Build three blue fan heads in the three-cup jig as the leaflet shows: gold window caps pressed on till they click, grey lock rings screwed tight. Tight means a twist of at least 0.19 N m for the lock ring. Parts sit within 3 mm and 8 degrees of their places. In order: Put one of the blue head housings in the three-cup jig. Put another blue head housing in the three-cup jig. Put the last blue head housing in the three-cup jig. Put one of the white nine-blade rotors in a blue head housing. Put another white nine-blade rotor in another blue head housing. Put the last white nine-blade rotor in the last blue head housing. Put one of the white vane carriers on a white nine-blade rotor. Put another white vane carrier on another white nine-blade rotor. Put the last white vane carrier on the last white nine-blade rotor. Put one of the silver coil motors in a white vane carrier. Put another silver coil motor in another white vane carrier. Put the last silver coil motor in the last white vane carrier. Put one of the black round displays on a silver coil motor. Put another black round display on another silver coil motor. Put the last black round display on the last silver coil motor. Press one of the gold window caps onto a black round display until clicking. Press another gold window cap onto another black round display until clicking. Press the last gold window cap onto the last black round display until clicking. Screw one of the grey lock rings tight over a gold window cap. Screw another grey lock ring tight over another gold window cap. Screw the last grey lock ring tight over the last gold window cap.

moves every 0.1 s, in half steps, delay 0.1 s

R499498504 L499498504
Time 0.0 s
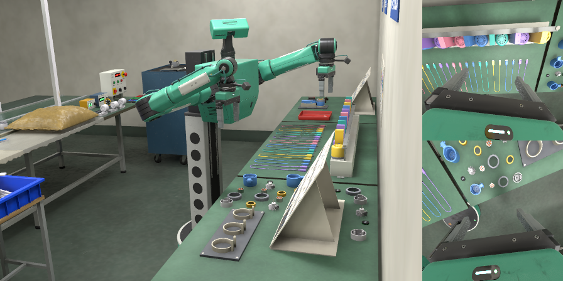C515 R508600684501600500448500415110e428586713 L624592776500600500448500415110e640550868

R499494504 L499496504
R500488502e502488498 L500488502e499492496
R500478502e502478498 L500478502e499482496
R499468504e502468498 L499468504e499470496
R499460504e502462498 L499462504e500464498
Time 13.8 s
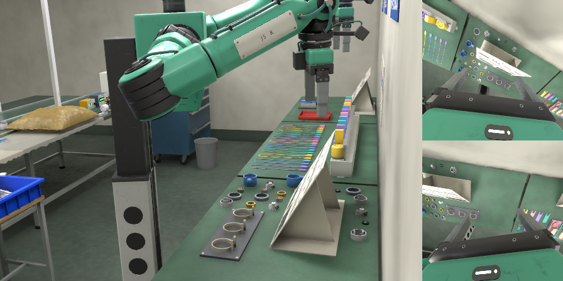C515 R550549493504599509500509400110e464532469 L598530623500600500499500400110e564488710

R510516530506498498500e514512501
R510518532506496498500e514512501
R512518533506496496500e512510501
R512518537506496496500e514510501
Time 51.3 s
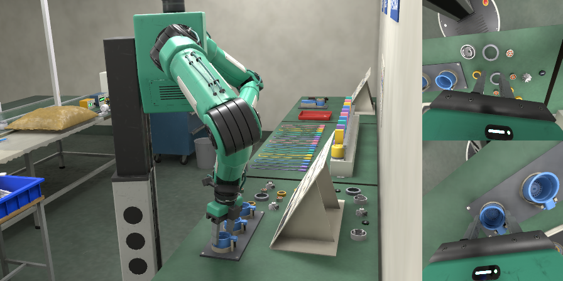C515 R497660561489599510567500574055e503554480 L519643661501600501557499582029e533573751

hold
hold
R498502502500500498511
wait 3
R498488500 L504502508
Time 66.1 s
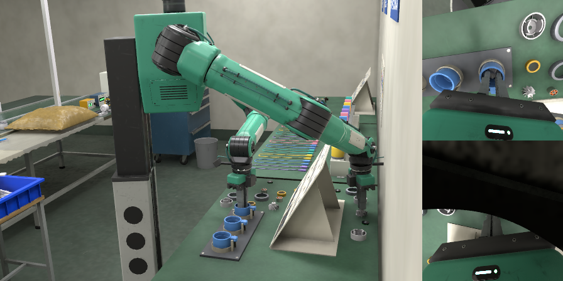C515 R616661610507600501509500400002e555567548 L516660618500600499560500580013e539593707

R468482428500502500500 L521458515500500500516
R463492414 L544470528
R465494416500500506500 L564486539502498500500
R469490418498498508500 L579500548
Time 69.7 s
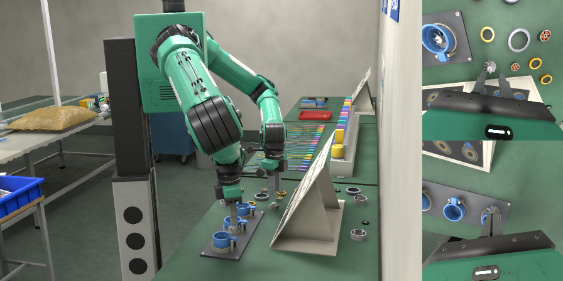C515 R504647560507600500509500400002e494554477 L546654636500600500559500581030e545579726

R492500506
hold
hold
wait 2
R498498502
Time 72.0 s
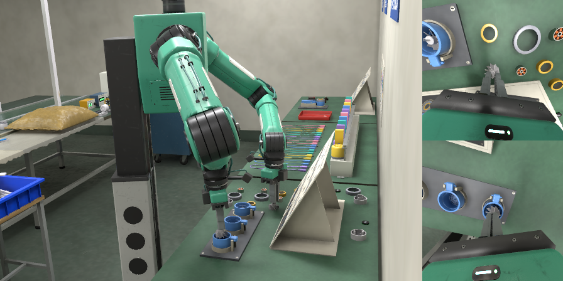C515 R497653561507600500508500400002e492558478 L545663634500600500559500581009e543582724

R498528502
R498528502
R498524502
R498518502
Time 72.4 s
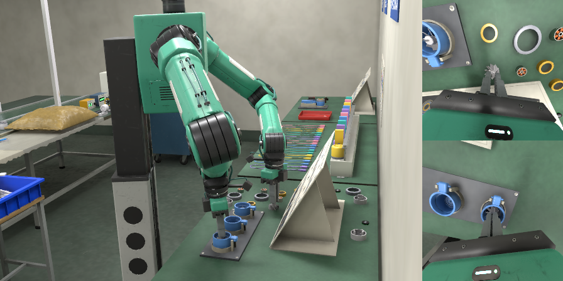C515 R497658561507600500508500400002e493561480 L545663634500600500559500581009e543582724

R498510502
hold
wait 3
L496502502
L496504502
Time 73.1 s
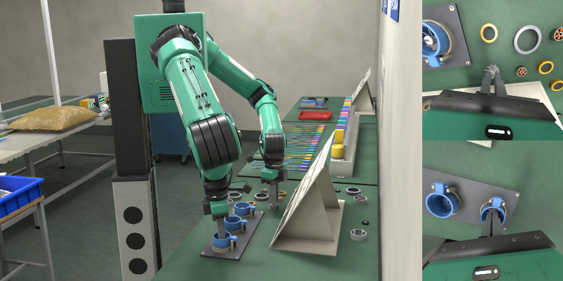C515 R497659561507600500508499400002e493562480 L545663634500600500559500581009e543582724

hold
hold
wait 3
R498502500500500500512 L498502502500500500490
hold
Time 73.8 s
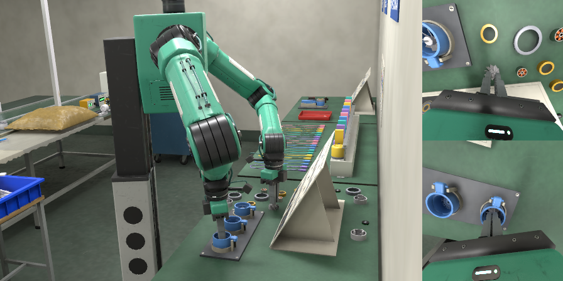C515 R497659561507600500508499400002e493562480 L545663634500600500559500581003e543583724

hold
L498502502
R498502502
hold
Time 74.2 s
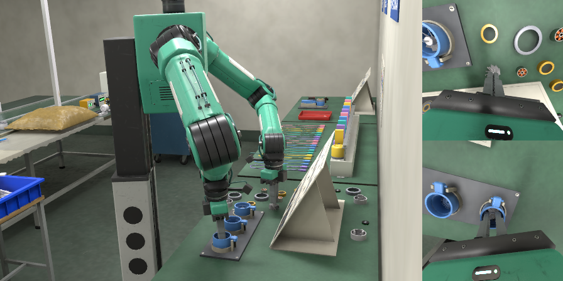C515 R497660561507600500508499400014e493562480 L545663634500600500559500580002e543583724

R498490502 L496492500
R498472502e504484494 L494476498
R510460493500502500500 L483456485
R529458482500508502500 L464442468500502500500
R550472467500512504540 L447440453
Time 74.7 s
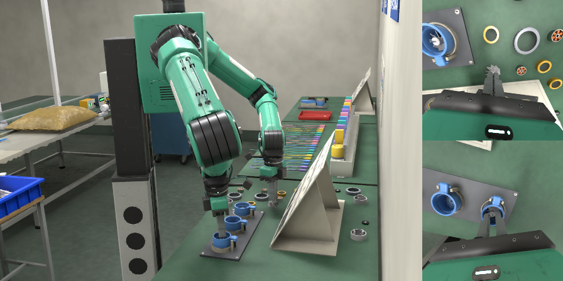C515 R498654560507600500507500400014e492556478 L543657632500600499559501580002e545582722

R570488454500518506540 L439446445500504500500
R581504445498520506540 L437460443
R589510443498522506522 L437472443500502500500
R591514445500522508500e516474497 L437482443500502500500e500516428
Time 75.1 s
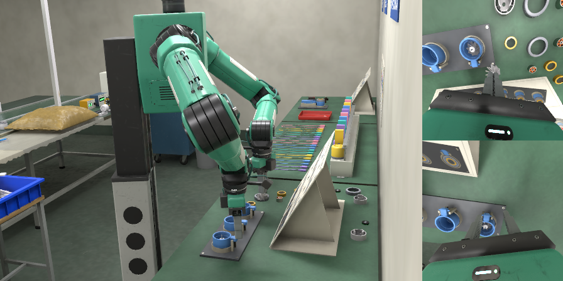C515 R511652552503600500496500400057e492550475 L532648622500600499561500579002e546584713

R593516445500522508500e522480499 L435488440500504500500
R593516445500522506500e524490505 L430496438500504500500
R595518447500522506500 L426500434500504500500
R598518455500522506500 L428502436
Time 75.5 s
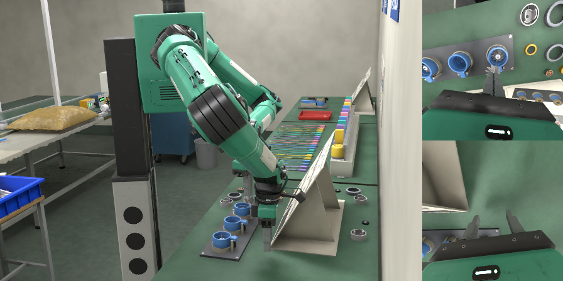C515 R531655540498600500480500402061e496546475 L519646609500600500563500578002e545588698

R602518462502520508500 L435508442500502500500
R605516472502520508500 L449510455498502500500
R607516480502520506500e560522531 L462508468498502500500
R608514490500524506500e566524536 L477506481
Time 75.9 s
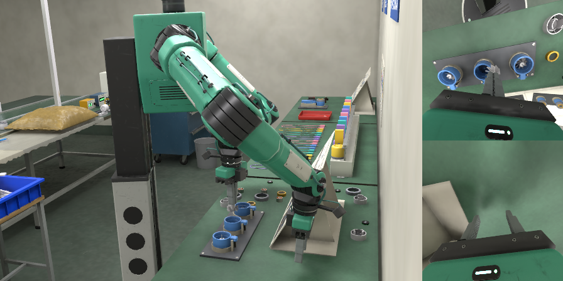C515 R555660530491600503463500407061e507550480 L505647595500600500564500577002e538593681

R610510500500528504500e566528542 L488502493
R599502519500532502500e560526543
R582490540498534498500
R565480560496536496500
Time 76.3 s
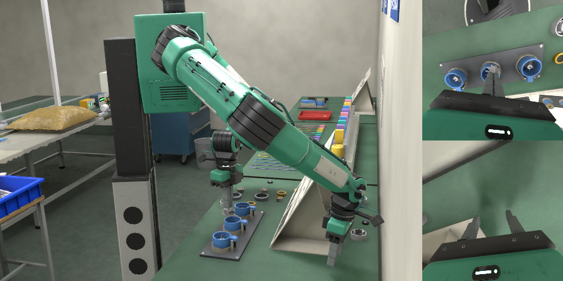C515 R577662532489599507445500417061e520554489 L503648593500600500564500576002e538594679

R556472575496534494500
R546474578496528494500
R536480572494520494500
R532484570494510492500e544506540
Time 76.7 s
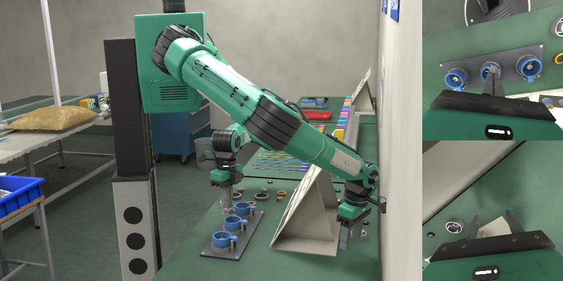C515 R589657546494600506427499431061e528557496 L503648593500600500564500577002e538594679

R532486576491500490500
R536486580491492490500
R540484580489486491500
R538482568489486491500
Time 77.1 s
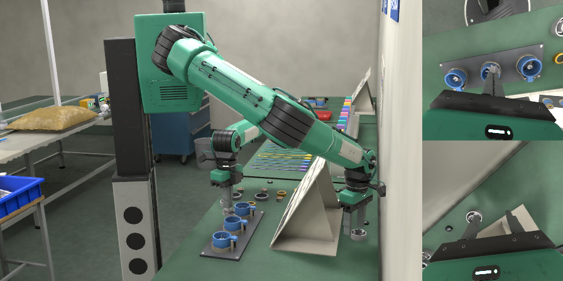C515 R596654562500600500428500431061e538559506 L503648593500600500564500577002e538594679

R527484553494488492500
R516488529496492494500
R507492512
hold
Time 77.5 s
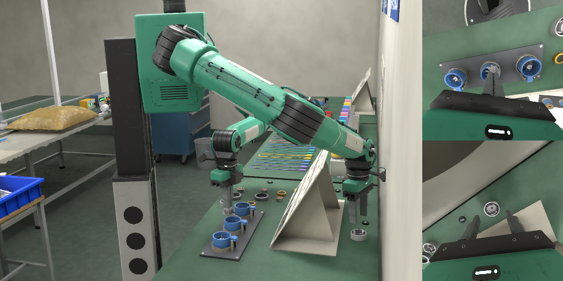C515 R602652571505600495433499425061e542559511 L503648593500600499564500577002e538594679

R498498502
hold
hold
hold
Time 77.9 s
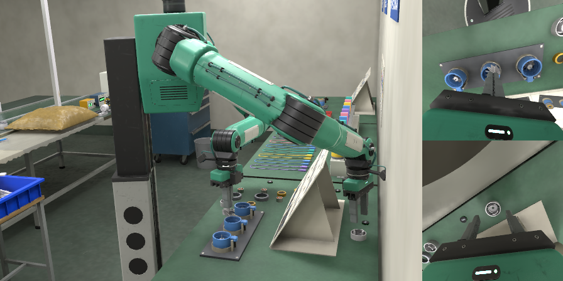C515 R602652571505600495433500425061e542559512 L503648593500600500564500577002e538594679

hold
hold
R498514502 L506498494
R498530502e503512514 L513500487
R496546502e503518518 L517500485
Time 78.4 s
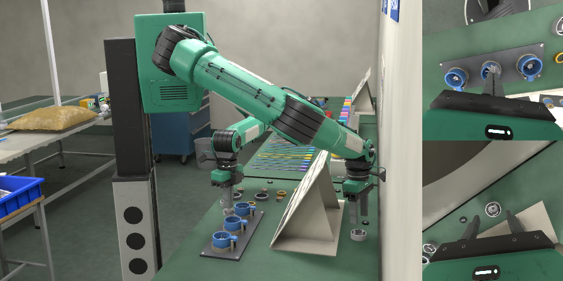C515 R602655571505600495433500425061e542560513 L504648592500600500564500577002e538593678

R498550502 L515502487
R496544502 L510504491
R498530502 L504506496
R498514500 L500510498
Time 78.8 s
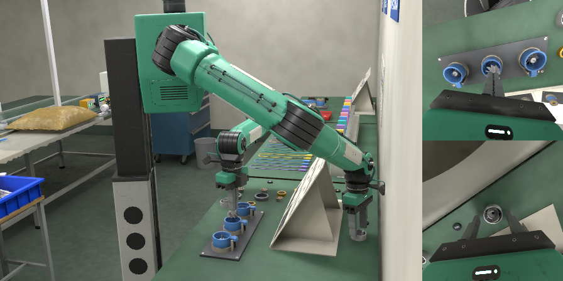C515 R602664571505600495433499425061e542564516 L507649590500600500564500577002e538593677

L498518500
L498524502
L498528502
L498528502
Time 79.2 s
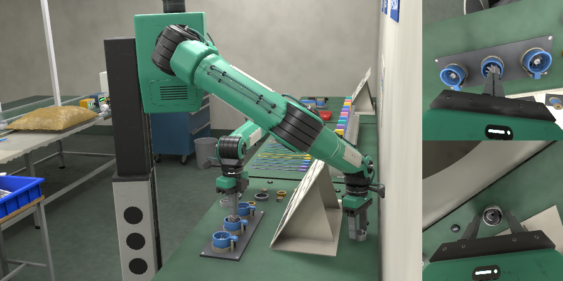C515 R602665571505600495433500425061e542565516 L507653589500600500564500576002e537594677

L498526502
L498524502
L498520502
L498510502
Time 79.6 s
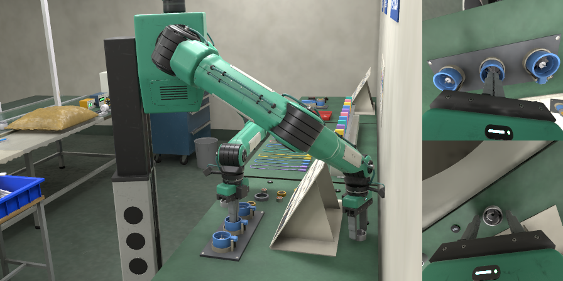C515 R602665571505600495433500425061e542565516 L507659589500600500564500577002e536595677

L498502502
R498498502
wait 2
R498498502500500500460 L498498502500500500512
R498498502500500500460
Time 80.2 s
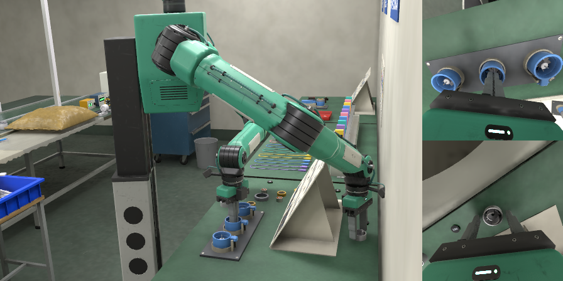C515 R602665571505600495433500425061e542565516 L507660590500600500564500577002e535596677

R498498502500500500460
R498498502500500500490
R496488500500500500490 L498488502
R494470496502502502490 L498470502
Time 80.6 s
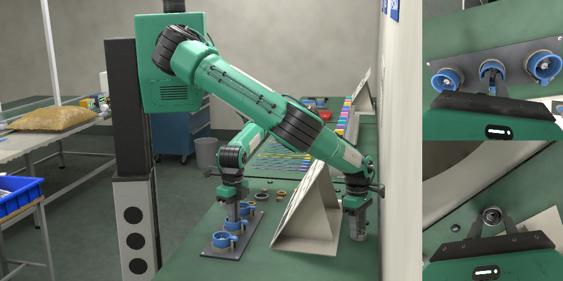C515 R602664571505600495433499425045e542565516 L507659590500600500564500577014e535595677

R481460481506508506500 L509456512500502498500
R462460462511516511500 L524452531500504498500
R449468449513524513500e461478438 L543458554498506498540
R449480445515530513500e455482440 L560468573496508496540
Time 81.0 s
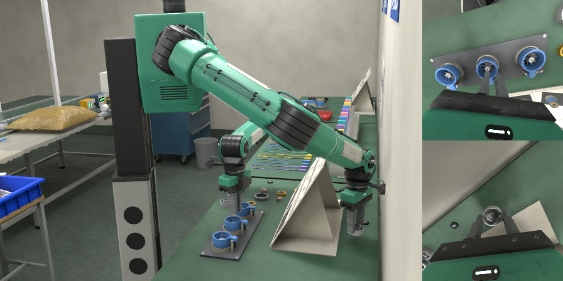C515 R595657564498600502426500433045e537560506 L512650595501600499566500575023e541592683

R453492445515532513500e451488447 L569480584496510494538
R455500440515532511500e449492451 L573484588496510494500
R452504435517526511500 L573488588496510496500
R446506427517518509500 L573488588496510496500
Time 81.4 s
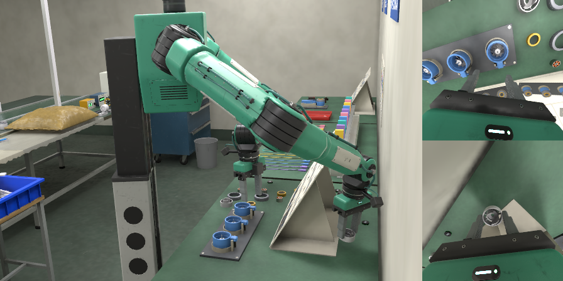C515 R587657553492599512414500449045e529558497 L525647611504600496571500571061e547585699

R440510423517510509500 L573490588496510494500
R432512424517504509500 L573490588494510494500
R420508430512496507500 L573490588494510496500
R409500447506488504500 L573490588496510496500
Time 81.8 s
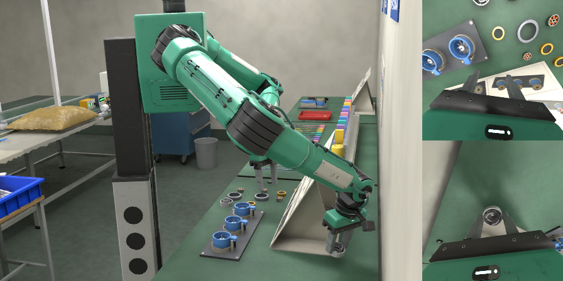C515 R574659537487596525411500454045e515556486 L541645629507599491576500565061e549576721

R400490471500486500500 L573490586496510494500e491444591
R396484498494486498500 L573490586494510494500e487442585
R395480520490486495500 L575492586494512496500
R398478534488488493500 L579492584494514496500
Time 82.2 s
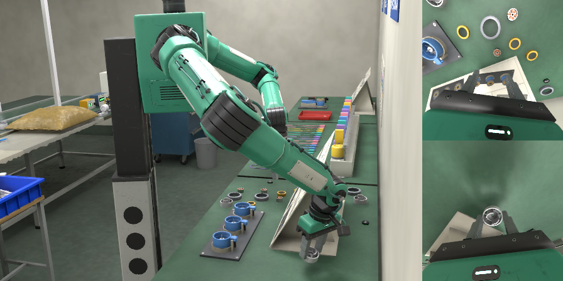C515 R553658532485596522416500445045e502550478 L556643647509599487581500559061e547564741

R402476539487490491500e467476484 L584494577494516496500
R404478543487490491500 L588500571494518494500
R406478545487490489500 L595504559492522494500
R404478547487490489500 L601508549492522494500
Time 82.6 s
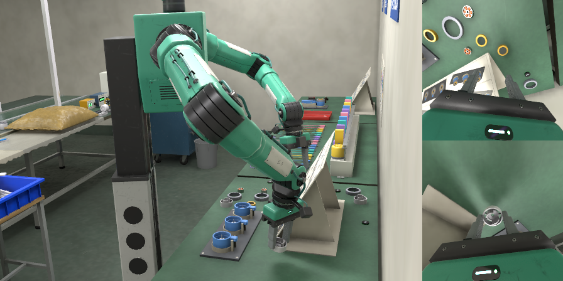C515 R533653540491599511421500439045e493545474 L574642663510598481588500548061e543555754

R406480547487490489500 L606512528492520496500
R408482547485490489500 L607518506494518496500e530500464
R414488545487492489500 L607520478496520496500e545510437
R422496540489492491500 L600522456498524498500e550518419
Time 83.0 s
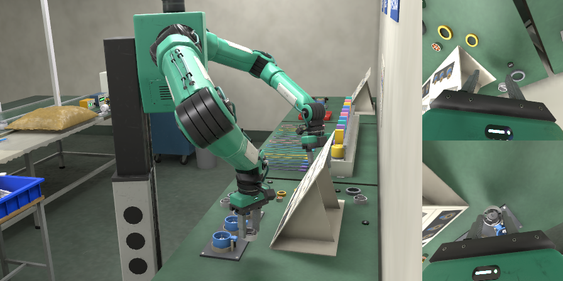C515 R514650550499600501425500434045e489547474 L597646667509596475594500535061e545552753

R436504532492494492500 L587522437500524498500e553524401
R453506525494494494500 L576518422502524500500
R471506516496496496500 L565514416506520500500
R486502507 L554510419506516500500
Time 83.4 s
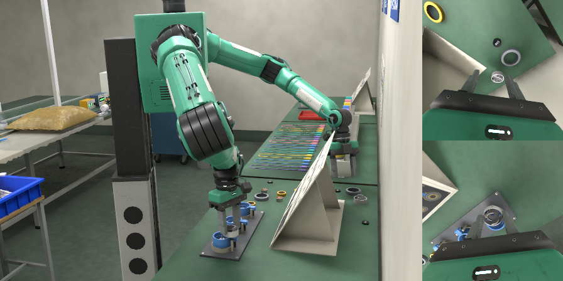C515 R502651556504600495429500430045e489556476 L617650651504597474599501517061e558557727

L540508432506512498500
R498498502 L527504450504508498500
L516500471504506500500
L505498490502502500500
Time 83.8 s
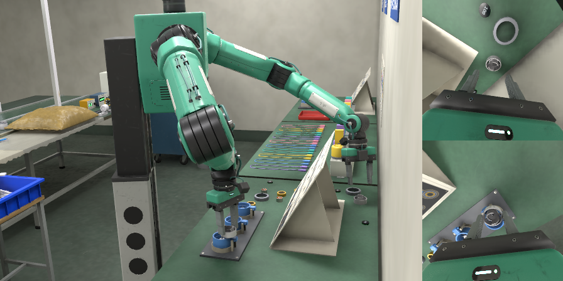C515 R502651556505600495429500430045e489556477 L624652640502597477599500511061e561559714

hold
hold
hold
hold
hold
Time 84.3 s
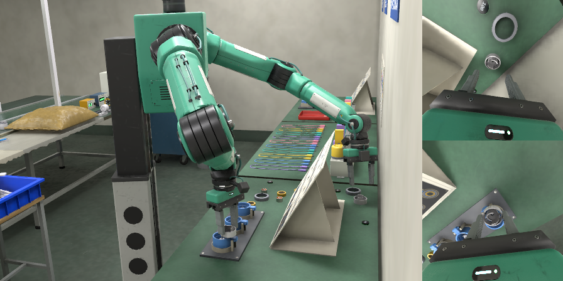C515 R502651556505600495429500430045e489556477 L624652640502597478599500510061e562559711

hold
hold
R489500511 L498514502
R479500519e511518511 L498530504
R477500523e513520511 L496546504
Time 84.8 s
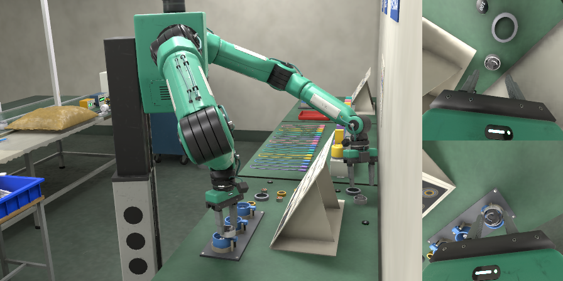C515 R500651558505600495429500430045e489558477 L624655640502597478599500510061e561561710

R479500521 L498550504
R485504515 L496544500
R488506509 L498530502
R494512506 L498514502
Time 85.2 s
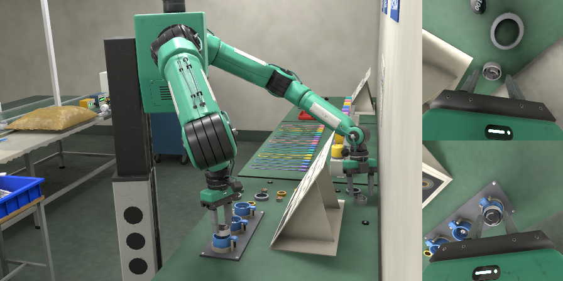C515 R497652561505600495428500430045e490561479 L624663640502597478599500510061e559566706

R496518504
R498522502
R498520502
hold
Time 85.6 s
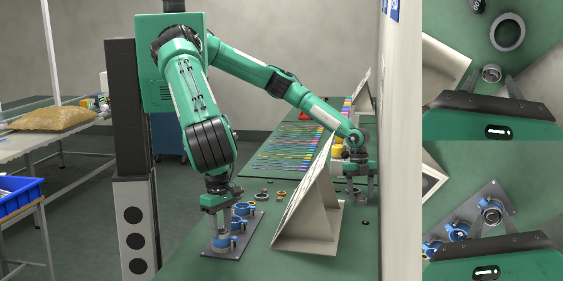C515 R497656561505600495429500430045e490564480 L624665640502597478599500510061e559567704

hold
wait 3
R498500500500500500512 L498498502500502500460
L498498502500502500460
L496498500500500498460
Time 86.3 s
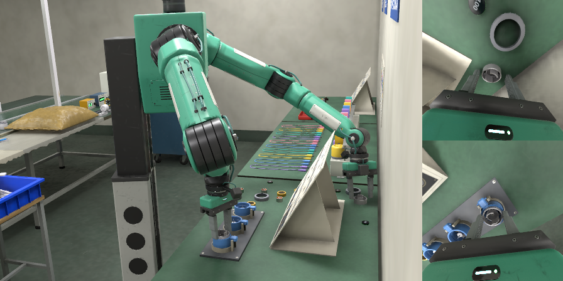C515 R497657561505600495429500430057e490564480 L624665640502597478600500509044e559567704

L496498500498500498490
R498490502 L496490504498500500490
R498474502 L492478508500498500490
R502462502500492500500 L479466519498500500500
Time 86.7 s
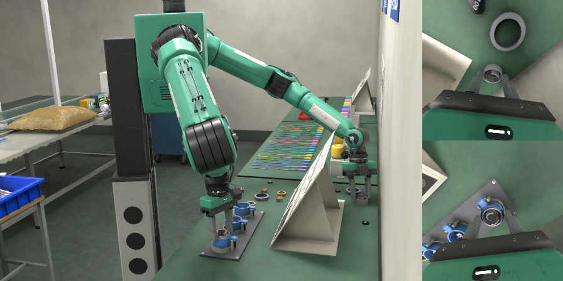C515 R497656561504600495429500430057e490563480 L624664640502597477600500509044e559567705

R510458503500478500500 L460460542492502500500
R520464505500460500505 L443462565488504501500
R529474508500442500500e530478496 L432466580486508499500
R532482506502432502500e534474498 L427472584486514501500
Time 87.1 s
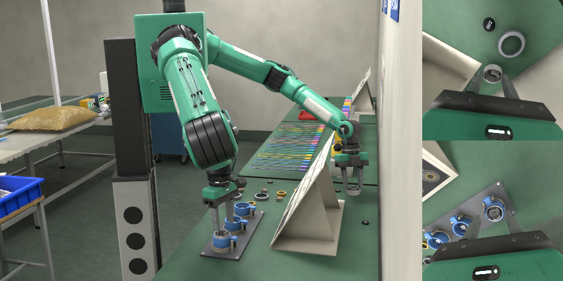C515 R499649561505600496440500420061e491559478 L617657648503596473600500509044e557562722

R536486506502430502500 L422474582486518501500
R536488504500428502500 L416474571490524501500
R534490506500428504500 L407474553494532502500
R532490504500428504500 L402474537500538502500
